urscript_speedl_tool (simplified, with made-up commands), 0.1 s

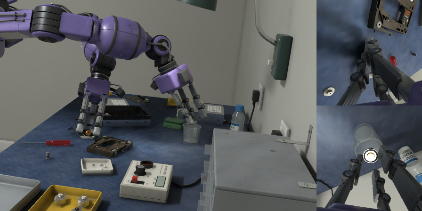R 145 365 1361, 54 84 -9, 64 -33 70, 26. L -185 434 1339, -7 81 -58, 12 -57 -81, 1. Camera 1221, 2 24 97, 100 -9 0

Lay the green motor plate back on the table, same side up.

right: speedl(in_tool([0.000, 0.001, 0.000, 0.00, 0.00, 0.00]), a=5)
right: rq_move(173)
left: speedl(in_tool([0.000, 0.000, 0.000, 0.00, 0.00, 0.00]), a=5)
left: rq_move(224)
